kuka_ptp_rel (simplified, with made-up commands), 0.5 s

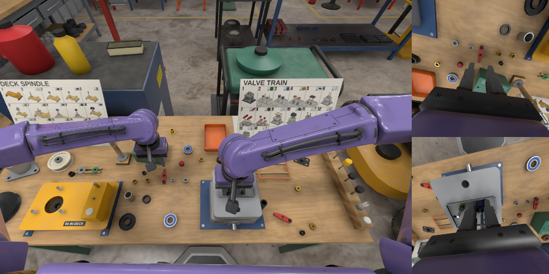R joints 115 31 61 132 -61 -77 113, 325 -68 175, 0 0 -100, -2 100 0, 21. L joints 95 51 71 115 -68 -89 94, 440 179 132, 0 0 -100, -7 100 0, 28. Torso joints 808. Base. Camera 124 1 715, 60 1 -80, 1 -100 0

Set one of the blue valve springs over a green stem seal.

R: PTP_REL {A1 0.45, A2 0.05, A3 0.08, A4 0.17, A5 0.46, A6 -0.03, A7 0.47}
R: GRIP(30.8)
